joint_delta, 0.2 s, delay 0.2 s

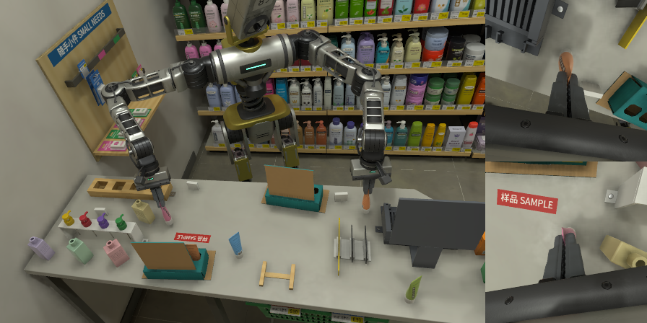R joints 78 91 -88 110 78 -61 24, 410 -452 117, 34 -2 -94, -5 -100 0, 2. L joints 82 23 -81 50 -99 90 12, 596 212 116, 0 0 -100, -25 -97 0, 2. Torso joints 464. Base. Camera 1286 -220 1027, -73 6 -68, 22 96 -15

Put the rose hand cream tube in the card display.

R535521557584525412507503 L532556513618518554560502 B500500500
